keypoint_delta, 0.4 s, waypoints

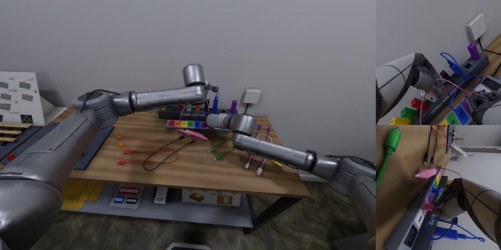R 124 492 572, 3 57 82, -100 -4 6, 0, tips 17 41 134, 18 56 135, 7 48 68, -11 47 60. L 83 390 621, 5 98 17, -33 17 -93, 0, tips 19 -46 122, 20 -56 124, 7 -48 68, -11 -47 60. Base. Head 4 42. Camera 557, 0 67 74, 100 0 0

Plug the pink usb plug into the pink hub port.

R501502501505501500494500501t498490500i499513501m500498509r500497507 L495501493494503481507496518t496524501i497476500m500502509r500502509 B500500500 E500500
